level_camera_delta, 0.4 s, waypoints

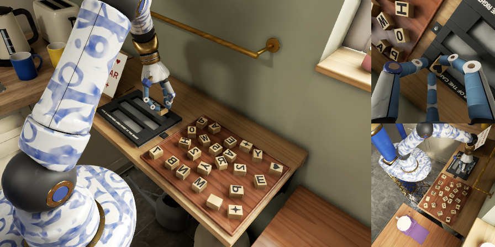R -50 527 707, 26 94 -21, -74 33 58, 27, tips 0 -19 144, 20 9 146, -21 9 146. Base. Camera 605, 3 65 76, 100 -4 0

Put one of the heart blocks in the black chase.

R504509501500500500485t500500500i493499498m507499498 B500500500
